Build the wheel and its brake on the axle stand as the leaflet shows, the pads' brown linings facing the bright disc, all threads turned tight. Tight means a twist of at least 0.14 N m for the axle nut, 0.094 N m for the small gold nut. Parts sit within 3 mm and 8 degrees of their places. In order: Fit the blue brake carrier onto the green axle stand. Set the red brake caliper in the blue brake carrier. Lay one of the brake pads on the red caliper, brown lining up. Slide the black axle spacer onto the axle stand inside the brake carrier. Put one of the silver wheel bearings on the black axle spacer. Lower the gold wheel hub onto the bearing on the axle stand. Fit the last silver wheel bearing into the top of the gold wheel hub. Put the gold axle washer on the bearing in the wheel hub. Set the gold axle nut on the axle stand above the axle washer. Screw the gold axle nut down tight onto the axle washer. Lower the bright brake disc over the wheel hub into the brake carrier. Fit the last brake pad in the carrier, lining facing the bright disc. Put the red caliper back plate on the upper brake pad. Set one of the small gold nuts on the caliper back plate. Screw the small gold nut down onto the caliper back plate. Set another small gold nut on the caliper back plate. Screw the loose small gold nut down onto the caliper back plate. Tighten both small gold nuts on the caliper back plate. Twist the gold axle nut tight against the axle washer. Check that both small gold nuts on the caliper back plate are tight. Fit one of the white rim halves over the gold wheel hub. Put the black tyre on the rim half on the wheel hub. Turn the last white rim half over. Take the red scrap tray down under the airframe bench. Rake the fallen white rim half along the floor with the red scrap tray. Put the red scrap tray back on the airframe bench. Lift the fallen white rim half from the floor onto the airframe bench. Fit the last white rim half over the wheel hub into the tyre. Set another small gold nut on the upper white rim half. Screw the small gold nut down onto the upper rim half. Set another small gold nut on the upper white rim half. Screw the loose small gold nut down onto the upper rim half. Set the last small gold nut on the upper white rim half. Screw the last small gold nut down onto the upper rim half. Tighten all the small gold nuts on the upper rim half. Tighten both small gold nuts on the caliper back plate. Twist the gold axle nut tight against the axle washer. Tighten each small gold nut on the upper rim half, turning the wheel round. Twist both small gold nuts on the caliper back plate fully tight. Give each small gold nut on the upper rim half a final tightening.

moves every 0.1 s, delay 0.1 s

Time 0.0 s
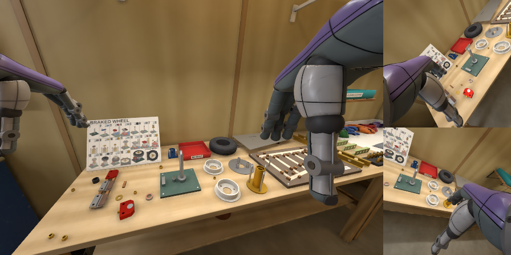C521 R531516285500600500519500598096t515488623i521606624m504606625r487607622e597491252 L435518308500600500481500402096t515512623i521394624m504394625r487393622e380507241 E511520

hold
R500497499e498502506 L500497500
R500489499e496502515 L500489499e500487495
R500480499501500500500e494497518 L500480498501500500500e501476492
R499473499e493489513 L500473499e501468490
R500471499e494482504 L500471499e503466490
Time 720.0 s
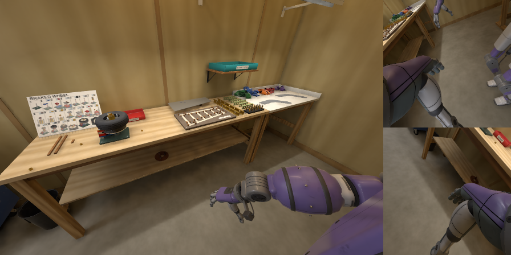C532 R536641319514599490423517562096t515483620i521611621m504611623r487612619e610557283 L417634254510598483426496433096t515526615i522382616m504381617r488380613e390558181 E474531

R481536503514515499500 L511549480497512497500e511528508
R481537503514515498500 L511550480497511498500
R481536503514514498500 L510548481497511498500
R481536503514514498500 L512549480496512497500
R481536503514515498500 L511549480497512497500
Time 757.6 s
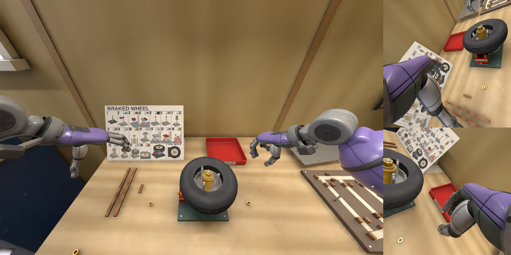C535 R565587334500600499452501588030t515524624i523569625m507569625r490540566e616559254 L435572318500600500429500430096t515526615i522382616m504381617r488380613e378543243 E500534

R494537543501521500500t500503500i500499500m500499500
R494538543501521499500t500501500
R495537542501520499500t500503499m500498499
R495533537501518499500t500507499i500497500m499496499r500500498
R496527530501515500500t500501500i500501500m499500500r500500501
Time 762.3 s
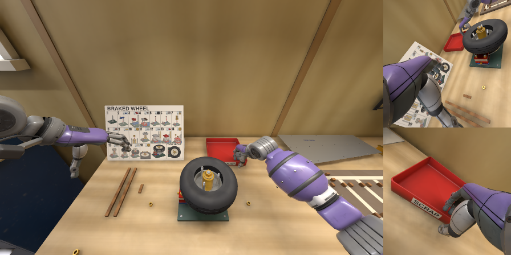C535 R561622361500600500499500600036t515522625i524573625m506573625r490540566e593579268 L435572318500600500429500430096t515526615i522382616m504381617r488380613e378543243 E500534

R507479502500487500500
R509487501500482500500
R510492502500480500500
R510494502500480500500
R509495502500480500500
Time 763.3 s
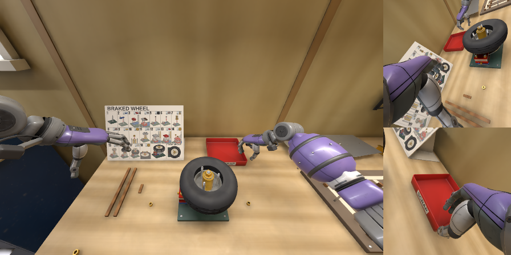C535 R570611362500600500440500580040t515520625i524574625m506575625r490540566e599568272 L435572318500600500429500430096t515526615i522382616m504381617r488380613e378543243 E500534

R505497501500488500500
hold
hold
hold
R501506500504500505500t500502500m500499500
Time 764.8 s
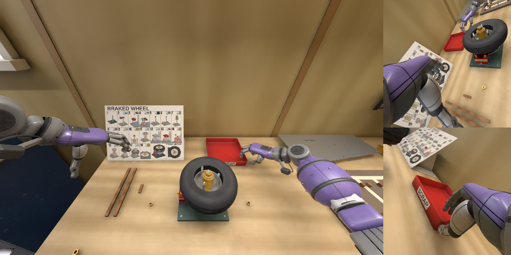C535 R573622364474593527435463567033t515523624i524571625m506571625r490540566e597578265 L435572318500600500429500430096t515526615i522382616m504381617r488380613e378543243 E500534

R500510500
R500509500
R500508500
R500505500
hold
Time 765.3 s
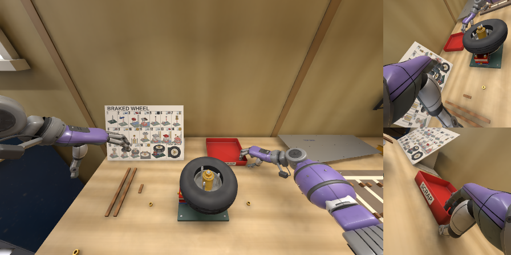C535 R573627364474593527435463567034t515523624i524571625m506571625r490540566e595579265 L435572318500600500429500430096t515526615i522382616m504381617r488380613e378543243 E500534

hold
Rt500502500i500498500m500498500
Rt500504500i500496500m500495500
Rt500504500i500496500
Rt500504500i500496500m500495500
Rt500504500i500496500m500495500
Rt500499500i500496500m500495500
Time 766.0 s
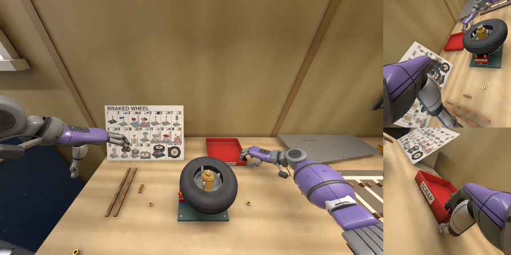C535 R573627364474593527435463567024t515527624i524566625m506565625r490540566e594580266 L435572318500600500429500430096t515526615i522382616m504381617r488380613e378543243 E500534

Ri500496500m500495500
Ri500496500m500495500
Ri500496500m500495500
Ri500496500m501500500
Ri500495500m500501500
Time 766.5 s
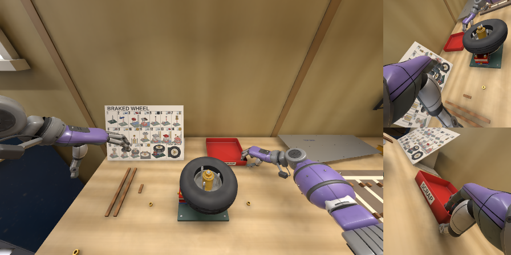C535 R573627364474593527435463567019t515525624i524560625m506558626r490540566e594580266 L435572318500600500429500430096t515526615i522382616m504381617r488380613e378543243 E500534

Ri500495500
Ri500495500
Rt500502500i500499500m500499500
Rt501512498i499496498m500495498r500500498
Rt501518496i498494497m500492497r500500497
Rt501517495i498493497m500492496r500500497
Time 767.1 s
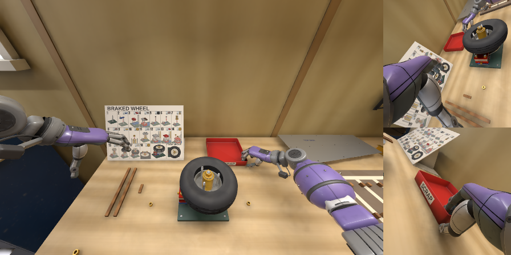C535 R573627364474593527435463567015t515527624i524554625m506559625r490540566e594579266 L435572318500600500429500430096t515526615i522382616m504381617r488380613e378543243 E500534

Rt502518494i498492497m499490495r500500497
Rt505518494i499492497m499488494r500500497
Rt506520493i499491496m499487493r500500497
Rt506523491i498490495m499486492r500500497
R500499500t507526489i497489495m498485492r500501497
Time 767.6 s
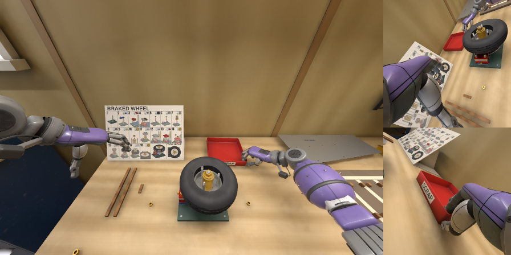C535 R573627364474593526435463567005t513533623i523551624m507557625r490541561e594579266 L435572318500600500429500430096t515526615i522382616m504381617r488380613e378543243 E500534

R500495500r500501497
R500490500t507526489i498489495m496481490
R500488500i499488495r500501498
R500487500
R500487500
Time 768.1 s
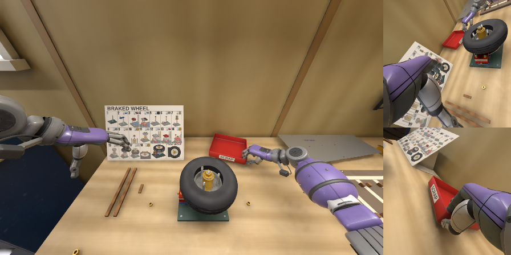C535 R572624364474593526435463567000t515536622i521549623m507554624r490542556e596579265 L435572318500600500429500430096t515526615i522382616m504381617r488380613e378543243 E500534

R500486500501500501500t501527488m498485492r500501500
R500487500i496491496
R500487500
R500487500
R500488500
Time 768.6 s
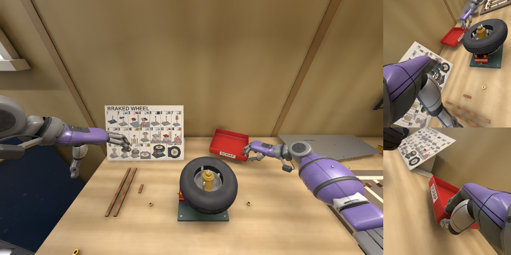C535 R572618364474593526436463567000t516535623i523548624m507553625r490543556e598577264 L435572318500600500429500430096t515526615i522382616m504381617r488380613e378543243 E500534

R500487500
R500488500
R500492500
hold
hold
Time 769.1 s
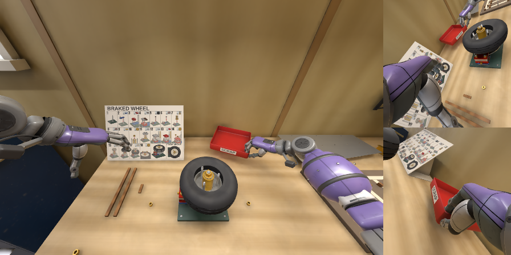C535 R572612364474593526436463567000t516536623i523548624m507553624r490543556e600575264 L435572318500600500429500430096t515526615i522382616m504381617r488380613e378543243 E500534

hold
R500506500
R500513500
R500517500t502527488m498484490
R500516500
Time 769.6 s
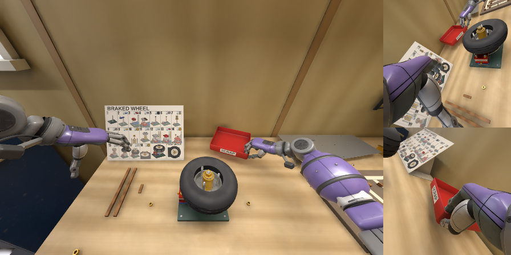C535 R572615364474593526436463567000t516536623i523548624m507553625r490543556e599576264 L435572318500600500429500430096t515526615i522382616m504381617r488380613e378543243 E500534

R500515500502500500500
R500516499
R499516499
R499514500
R500510500
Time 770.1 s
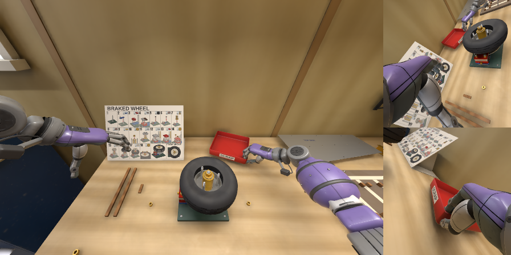C535 R572624364474593527435462566000t516536623i523548624m507553624r490543556e596579265 L435572318500600500429500430096t515526615i522382616m504381617r488380613e378543243 E500534

R500507500
Rt501527488i497491496m498483490
hold
hold
R500500500500500500500t500514495i500495498m500491495
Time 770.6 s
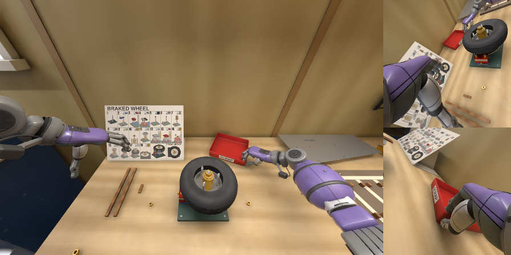C535 R572627364474593527435462566000t516536623i522548624m506553625r490543556e594580265 L435572318500600500429500430096t515526615i522382616m504381617r488380613e378543243 E500534

Rt501500500i501499500m501501500
R500500500t500499500i501500500m500502500
Rt500499500i500501500m500502500
R500500500500500500500t499499500i500502500m500502500
R500500500t500498500i500503500m500503500
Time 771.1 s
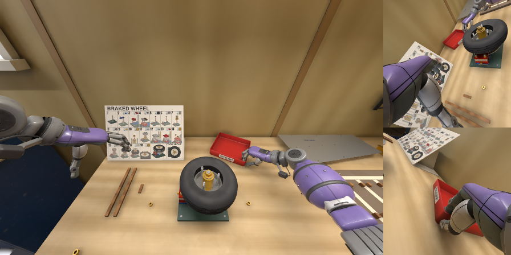C535 R572627364474593527435462566004t516534623i523550625m507555625r490543556e594580265 L435572318500600500429500430096t515526615i522382616m504381617r488380613e378543243 E500534

Rt499491500i500514501m500510500r500498504
Rt499486501i500516501m500515501r500499505
Rt499489501i501517500m500513500r500499505
Rt500496501i501510500m500507500r500499505
Rr500499505
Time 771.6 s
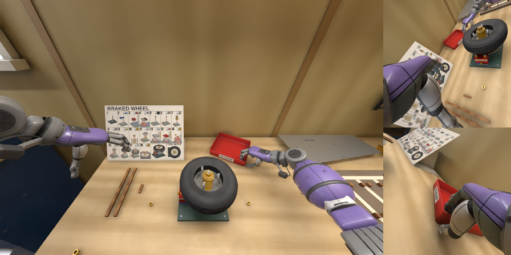C535 R572627364474593527435463566032t515521624i523567625m507570625r490542561e594580266 L435572318500600500429500430096t515526615i522382616m504381617r488380613e378543243 E500534

Rr500499504
Ri500501500
hold
hold
R500489500t500505500i500495500m500496500
R500479500500501501500e511493496
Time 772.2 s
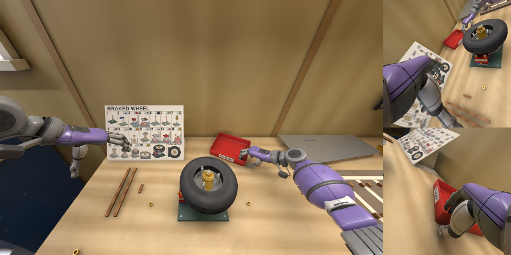C535 R572627364474593527435463566036t515521624i523572625m507572625r490540566e594580266 L435572318500600500429500430096t515526615i522382616m504381617r488380613e378543243 E500534

R499477500500504503500t500501500i501500500m499500500
R498483500499508506500t500508498i500497499m499497499r500500499
R497491500499512509500t500501500i500499500m500499500r499500500
R497496500499515510500t500505499i499497500m500497500r500500499
R496499499498516511500t501510498i499494499m500495499r500500497
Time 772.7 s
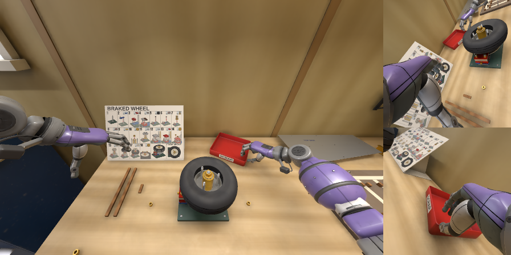C535 R572618364470591529446459573023t515529624i524567625m506567625r490540566e598579261 L435572318500600500429500430096t515526615i522382616m504381617r488380613e378543243 E500534

R496500499498516511500t500498500i500501500m500500501r500500501
R496501500499515511500i501502501m500502501
R496501500499516511500t499493502r500500502
R496500500498516511500i500501500
R496500499498516511500
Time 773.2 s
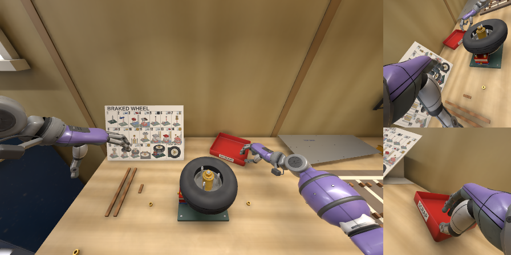C535 R569618364462585536478453586025t515527624i524567626m506567625r490540566e599583254 L435572318500600500429500430096t515526615i522382616m504381617r488380613e378543243 E500534

R495500499499516511500t500499500
R494500499499515511500
R494500500499515511500
R495501500498516511500
R496501500498516511500
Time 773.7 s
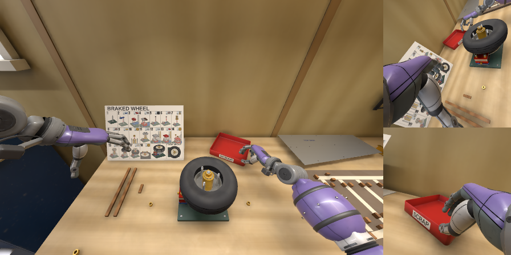C535 R567617364457578546511455588026t515526624i524567625m506567625r490540566e595589248 L435572318500600500429500430096t515526615i522382616m504381617r488380613e378543243 E500534

R496502500498516511500
R496506499499515509500
R497509499499513508500
R498506500
R499503500499502501500
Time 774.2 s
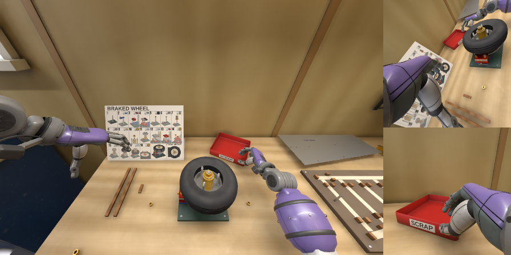C535 R565619364457571555542462582026t515526624i524567625m506567625r490540566e575602243 L435572318500600500429500430096t515526615i522382616m504381617r488380613e378543243 E500534

R500500500500501500500
hold
R500500500500500500500
hold
hold
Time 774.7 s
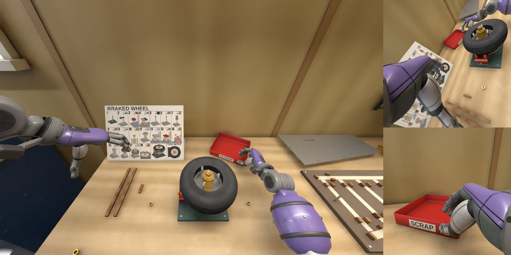C535 R564620364457571556545463581026t515526624i524567625m506567625r490540566e573602243 L435572318500600500429500430096t515526615i522382616m504381617r488380613e378543243 E500534

R500504500
R500507500
R500509499
R500509499
R500509499
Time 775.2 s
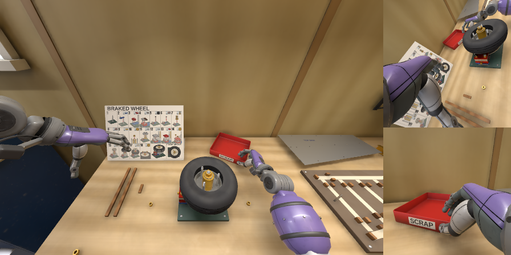C535 R565622364457571556545463581026t515526624i524567625m506567625r490540566e573602243 L435572318500600500429500430096t515526615i522382616m504381617r488380613e378543243 E500534

R500509499
R500509499
R500509499
R500505500
hold
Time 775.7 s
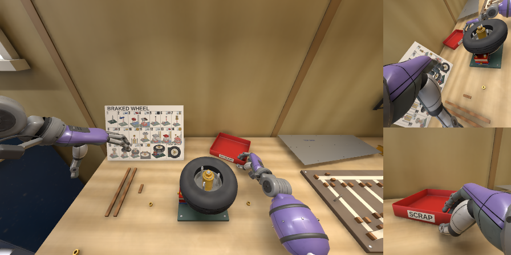C535 R565627364457571556545463581026t515526624i524567625m506567625r490540566e573603242 L435572318500600500429500430096t515526615i522382616m504381617r488380613e378543243 E500534

hold
hold
Rt500505500i500496500m500495500
hold
Rt500505500i500496500m500494500
Rt500504500i500496500m500494500
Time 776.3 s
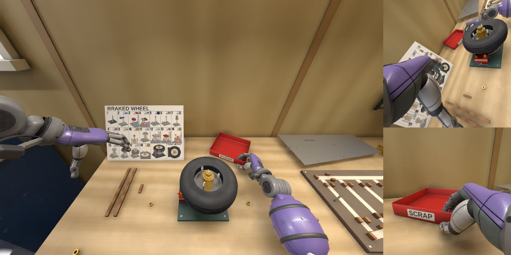C535 R565627364457571556545463581018t515530624i524564625m506563626r490540566e574602243 L435572318500600500429500430096t515526615i522382616m504381617r488380613e378543243 E500534

Rt500504500i500496500m500494500
Rt500504500i500495500m500494500
Rt500505500i500495500m500494500
Rt500505500i500495500m500494500
Rt500505500i500495500
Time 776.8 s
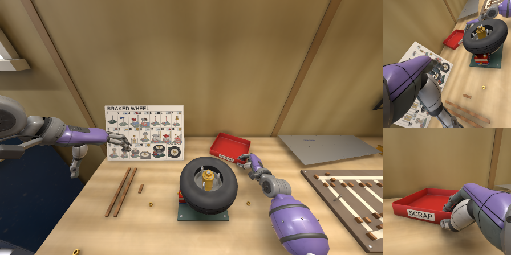C535 R565627364457571556545463581004t515536625i524557625m506554626r490540566e573602243 L435572318500600500429500430096t515526615i522382616m504381617r488380613e378543243 E500534

Rt500501500i500498500m500499500
Rt501514495i498494497m500494496r500500498
Rt503527487i497488494m499488492r500500497
Rt504535481i496483492m498484490r500500497
Rt504533482i497483492r500500497
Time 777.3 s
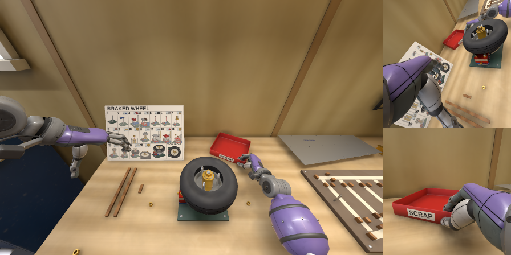C535 R565628364457571556545463581000t516540624i523555625m507551625r490540564e573602242 L435572318500600500429500430096t515526615i522382616m504381617r488380613e378543243 E500534

Ri498482492m497483490r500500497
Rr500500497
Ri493483492r500501497
hold
Rt500534482m498486491r500501497
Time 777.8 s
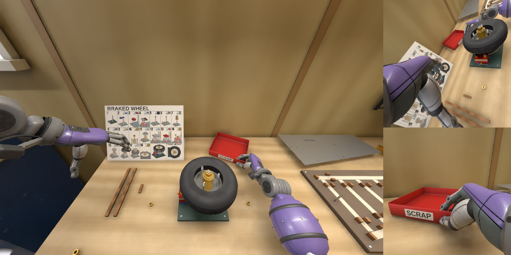C535 R565628364457571555545463582000t519539624i529553625m506549625r490541559e573602243 L435572318500600500429500430096t515526615i522382616m504381617r488380613e378543243 E500534

hold
hold
R499499500r500501499
hold
hold
hold
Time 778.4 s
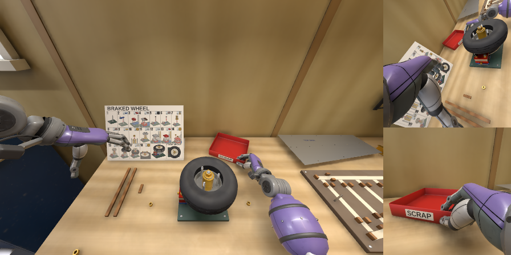C535 R564627364457571555545463582000t519540624i529554625m507550625r490543556e573603243 L435572318500600500429500430096t515526615i522382616m504381617r488380613e378543243 E500534

R500496498i491483492r500501499
R500493496
R500492494
R500491494i491482491m498487492
R500489495
R500487495
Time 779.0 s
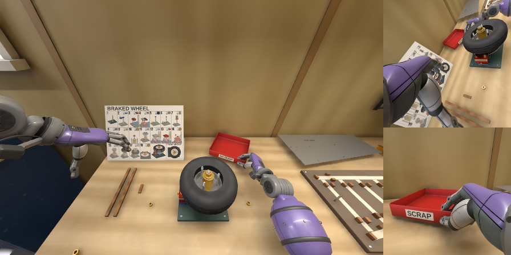C535 R564624362457571555544463582000t518540624i526554625m507550625r490543555e573603241 L435572318500600500429500430096t515526615i522382616m504381617r488380613e378543243 E500534

R500487494501500500500
R500486494t500531483
R500486495
R500485495
R500485495
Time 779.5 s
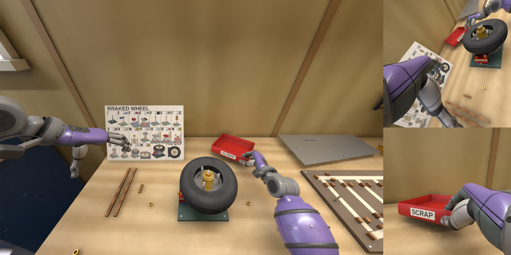C535 R564618359457571556544463581000t518541623i521556625m507549624r490543555e573603238 L435572318500600500429500430096t515526615i522382616m504381617r488380613e378543243 E500534

R500486495
R500486495t498531483m498488493
R501487495
R501491497
Rt497531483i498478489m498490494
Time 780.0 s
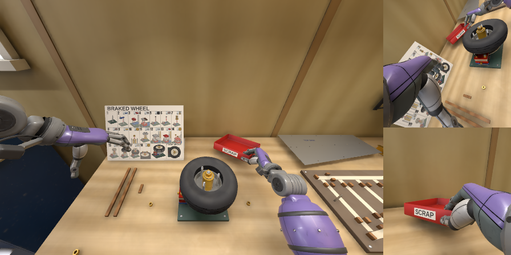C535 R564611357457571556545463581000t518541623i521557626m507548624r490543555e574604237 L435572318500600500429500430096t515526615i522382616m504381617r488380613e378543243 E500534

hold
hold
Rt495531484i496479490
hold
R499500500
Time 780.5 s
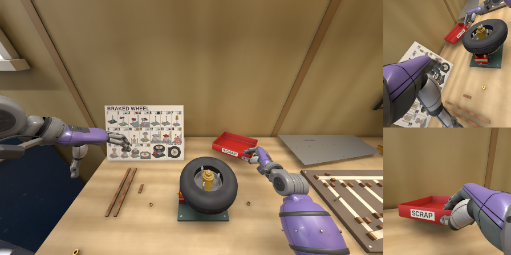C535 R564610356457571556545463581000t519541624i525556626m508549624r490543555e574603237 L435572318500600500429500430096t515526615i522382616m504381617r488380613e378543243 E500534

Rt495532483i493481491
hold
Ri492483492m496487493
hold
R501498499
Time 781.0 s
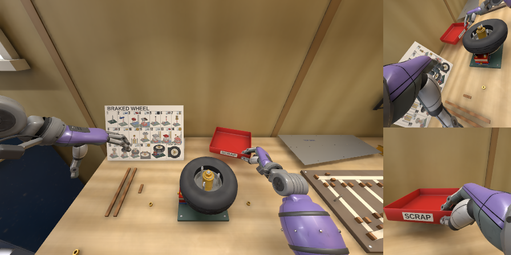C535 R564610356457571556544463581000t517540624i527554625m509551626r490543555e574604237 L435572318500600500429500430096t515526615i522382616m504381617r488380613e378543243 E500534

R505488499t498531483i496481491m496486492
R508475499
R510467498
R513463498
R514462498i493485492m498485491
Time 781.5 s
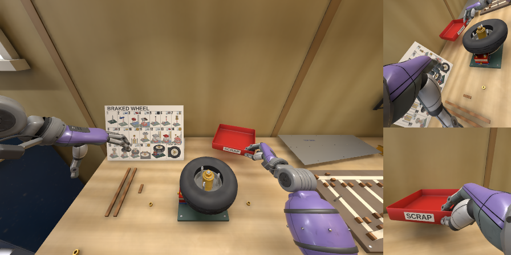C535 R567602356457571556544463581000t515540624i527553625m507551626r490543555e577602238 L435572318500600500429500430096t515526615i522382616m504381617r488380613e378543243 E500534

R513462498
R513462498
R512462498
R511465499
R510471499t500532483i492483492
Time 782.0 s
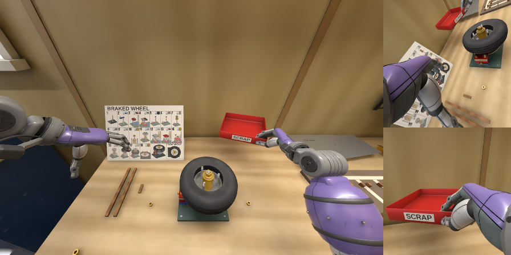C535 R574582355457571556544463582000t515540624i528553625m507551626r490543555e585597244 L435572318500600500429500430096t515526615i522382616m504381617r488380613e378543243 E500534

R506484499
hold
Ri494480490
hold
hold
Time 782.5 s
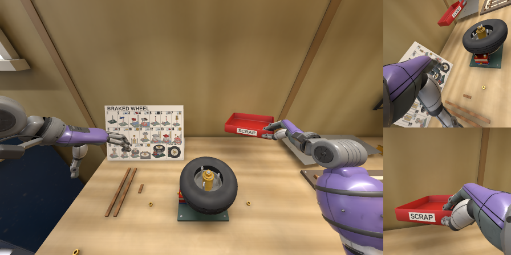C535 R577575355457571556544463582000t516541623i525556626m506550625r490543555e588594247 L435572318500600500429500430096t515526615i522382616m504381617r488380613e378543243 E500534

B498500503
B494500509
B489500517
B484500524
B480499531
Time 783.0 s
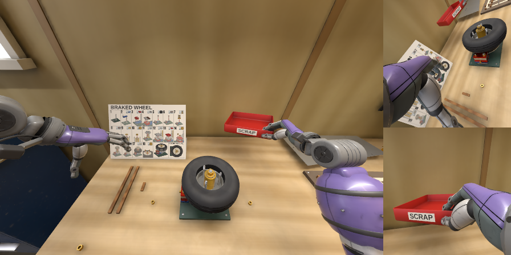C535 R576575354457571556544463582000t516541623i525556626m506550625r490543555e588594247 L435572318500600500429500430096t515526615i522382616m504381617r488380613e378543242 E500534

B475499538
B471499544
B467498549
B464498555
B460498561
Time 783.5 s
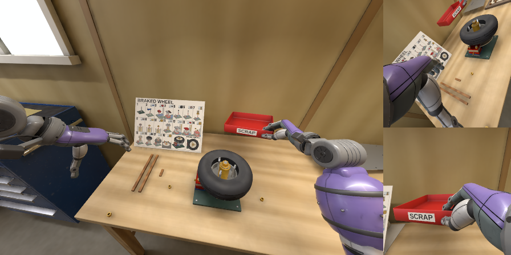C535 R577575355457571556544463582000t516541623i525556626m506550625r490543555e588594247 L435572318500600500429500430096t515526615i522382616m504381617r488380613e378543243 E500534

B457497565
B453497571
Rt500531484i494478489 B451496575
B449496578
B446496582
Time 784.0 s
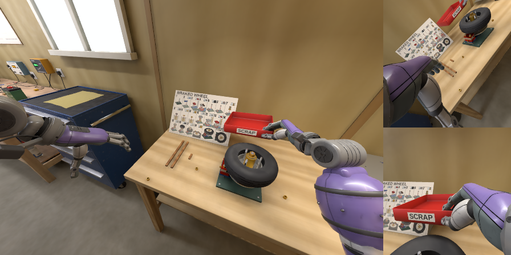C535 R577574355457571556544463582000t516541623i524556626m506550625r490543555e588594247 L435572318501600500429500430096t515526615i522382616m504381617r488380613e378543243 E500534

B445496584
B445495585
B444495586
B443495588
B443495588
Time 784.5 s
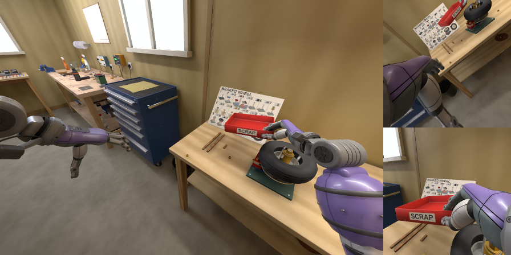C535 R577575355457571556544463582000t515541623i523556626m506550625r490543555e588594247 L435572318501600500429500430096t515526615i522382616m504381617r488380613e378543242 E500534

B442495589
B442495588
B444496584
B445496583
Rt499530484m499487492 B448496580
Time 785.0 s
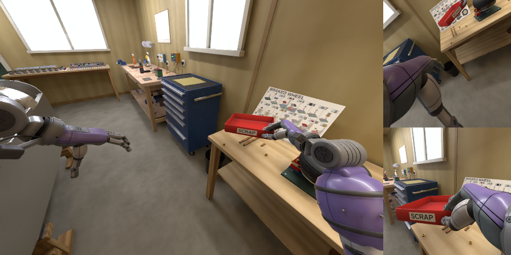C535 R577575355457571556544463582000t515541623i523556626m506550625r490543555e588594247 L435572318501600500429501430096t515526615i522382616m504381617r488380613e378543243 E500534

B449496578
R501499499 B453496572
Rt500530485m500486492 B455497569
B458497565
B460498561
